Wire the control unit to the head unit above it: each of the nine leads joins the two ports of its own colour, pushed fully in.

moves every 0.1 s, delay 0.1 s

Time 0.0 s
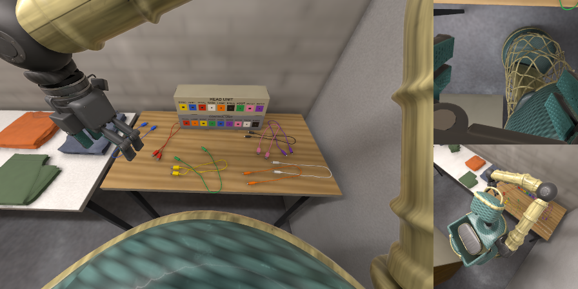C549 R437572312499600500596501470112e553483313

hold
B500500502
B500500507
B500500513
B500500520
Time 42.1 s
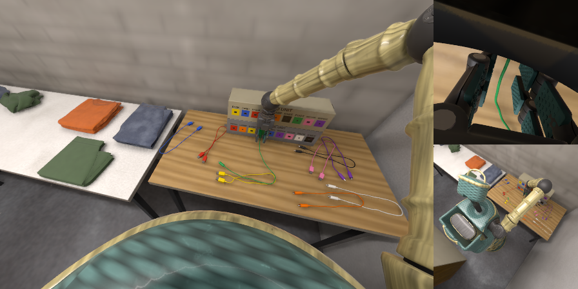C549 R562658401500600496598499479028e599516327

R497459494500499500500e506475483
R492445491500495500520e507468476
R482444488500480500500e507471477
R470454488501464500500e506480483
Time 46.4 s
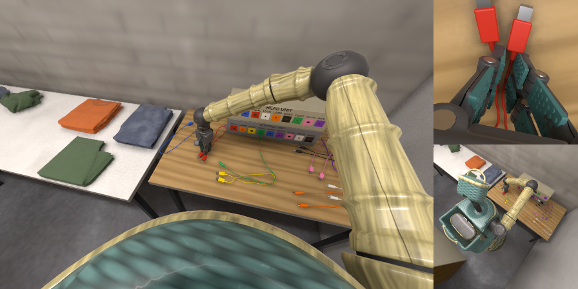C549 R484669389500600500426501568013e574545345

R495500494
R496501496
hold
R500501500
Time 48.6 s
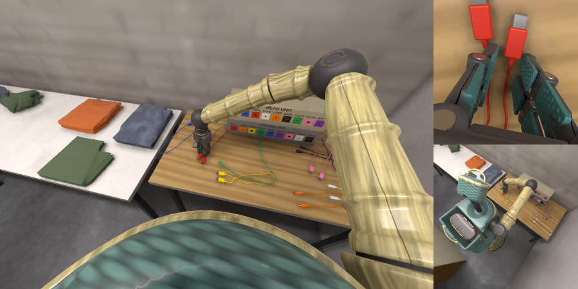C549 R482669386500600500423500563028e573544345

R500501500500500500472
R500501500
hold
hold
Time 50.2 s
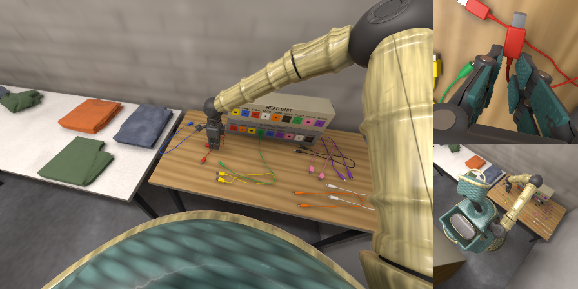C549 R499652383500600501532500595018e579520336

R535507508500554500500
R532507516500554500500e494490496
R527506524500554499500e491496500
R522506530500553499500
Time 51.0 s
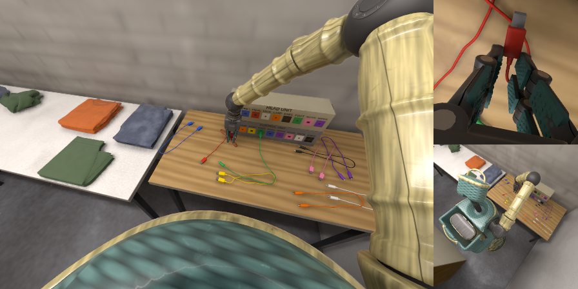C549 R521658403500600499597500476018e572515334

R502500511e503507503
Re502502500
hold
hold
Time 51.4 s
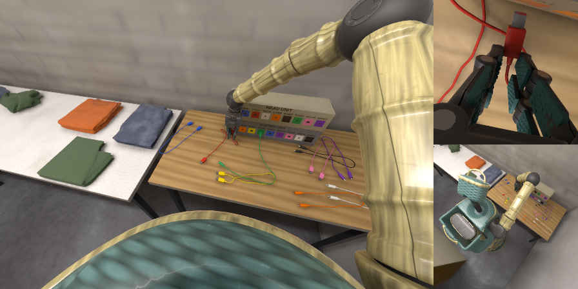C549 R521658407500600500596500473018e572517336

hold
R500499502500500501500
R500499504500501501500
R500499505
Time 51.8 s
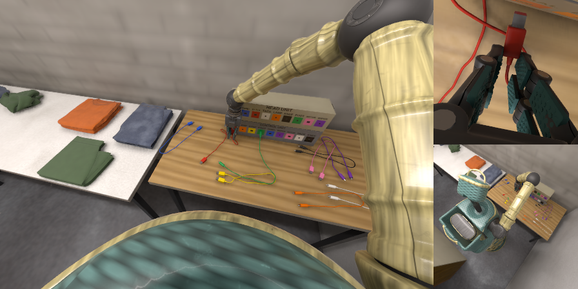C549 R522657407500600500596500472018e572518336

R501499506
R501499506501500500500
R501499505502500499500
R501499504503500499500
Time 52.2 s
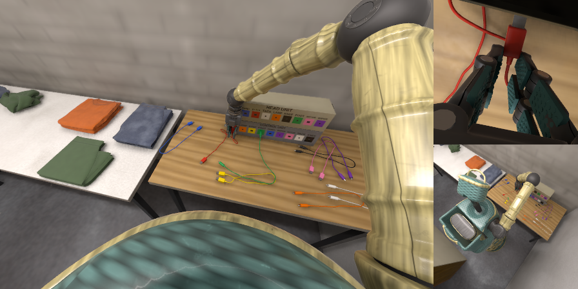C549 R522657410500600500596500472018e573519336

R501498505503500499500
R502498506
R502498507
R502498506
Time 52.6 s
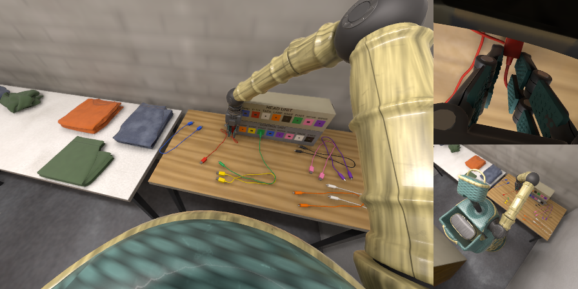C549 R522657411501600502596500472017e571518336

hold
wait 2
R501499502
R501499500502501500510
R500498500502501500507
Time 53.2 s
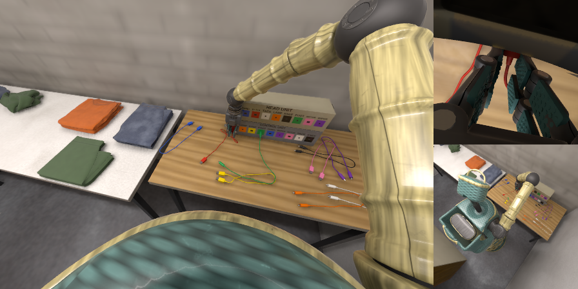C549 R522657411500600502596500472017e571519336

hold
R500500499
R500501499
R500502496501498499500
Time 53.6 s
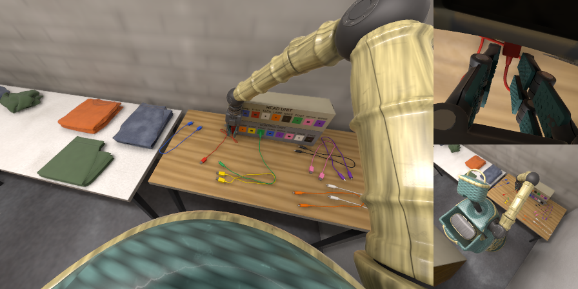C549 R522657411500600504596501471025e571518336

R499503493501496499500
R499503493501496500500
R500502496501497500500
hold
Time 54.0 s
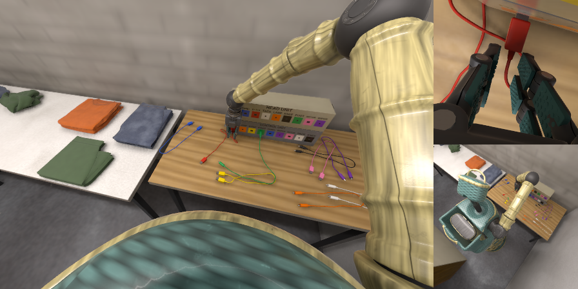C549 R522658409501600505597500476025e570516335

hold
R499499500500500500485
hold
R500500500
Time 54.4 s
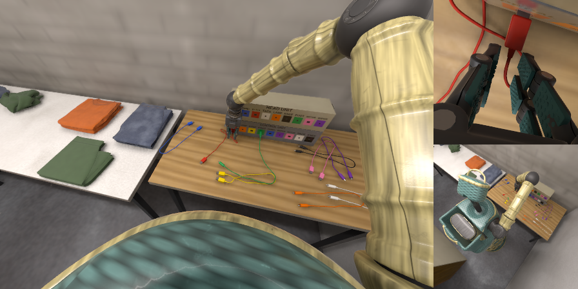C549 R522658409501600505597500477021e570516335

hold
hold
R500500502
R501500504
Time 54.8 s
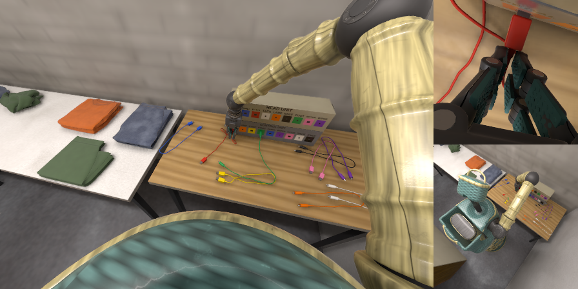C549 R522658409501600505597500477009e570516335

R501500505
R502499506
R502499506
hold
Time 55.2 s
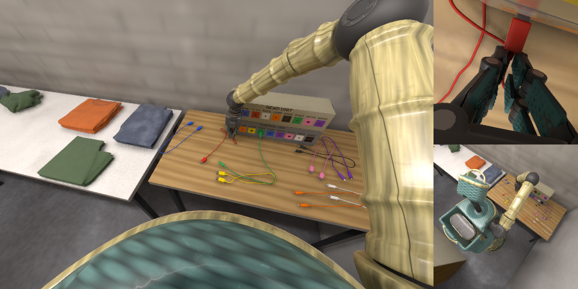C549 R522659410501600504597500477009e570517336

hold
hold
R502499505
R502499507
R502499509
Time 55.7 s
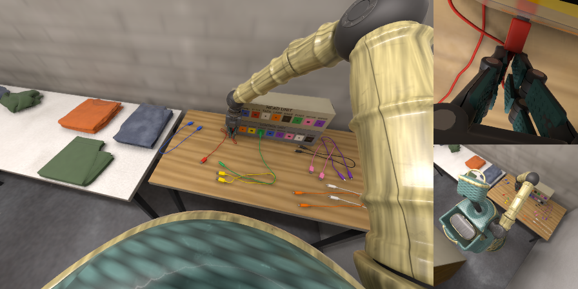C549 R522659410501600504597500477009e571518336

R503499511
R503499511
R504499513
R504499515
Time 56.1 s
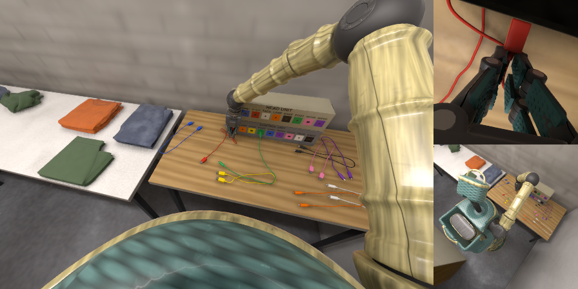C549 R522659411501600503597500477009e571519337

R505499518
R505499520
R500502502500500500500
hold
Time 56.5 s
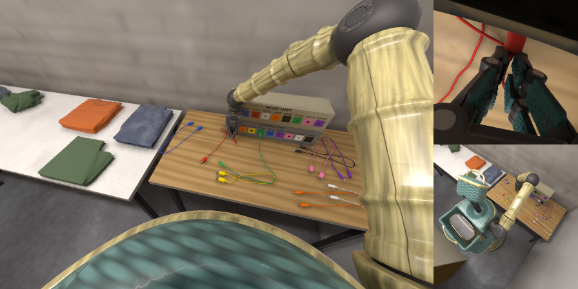C549 R523659412501600501597500477009e572521338

hold
hold
hold
hold
